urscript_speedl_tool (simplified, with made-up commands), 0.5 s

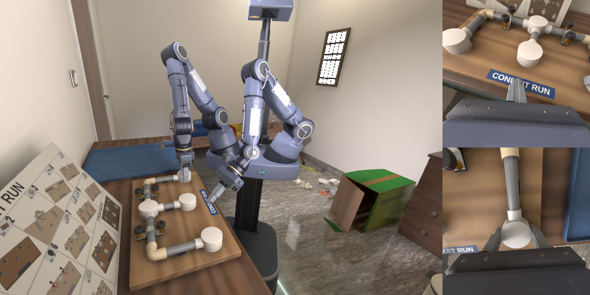R -145 439 772, 0 100 0, -37 0 93, 59. L -16 442 615, -62 67 -41, -57 -2 82, 0. Base. Camera 478, 1 36 93, 100 -4 0

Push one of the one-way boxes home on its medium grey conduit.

right: speedl(in_tool([0.000, 0.000, 0.000, 0.00, -0.01, 0.00]), a=5)
right: rq_move(83)
left: speedl(in_tool([0.000, 0.000, 0.000, 0.00, 0.00, 0.00]), a=5)
left: rq_move(255)
set_base([0.000, 0.000, 0.000])
